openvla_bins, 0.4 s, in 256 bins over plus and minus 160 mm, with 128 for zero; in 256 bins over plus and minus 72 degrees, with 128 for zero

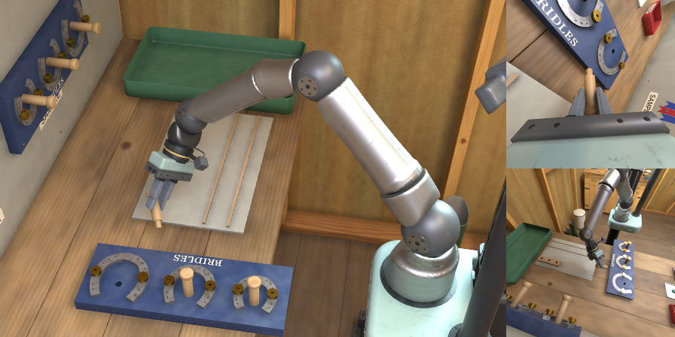R -225 82 1752, -39 90 19, -61 -10 -79, 20. Base. Camera 1373, 0 -72 -69

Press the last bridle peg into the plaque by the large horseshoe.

117 147 107 144 103 128 0 128 128 128
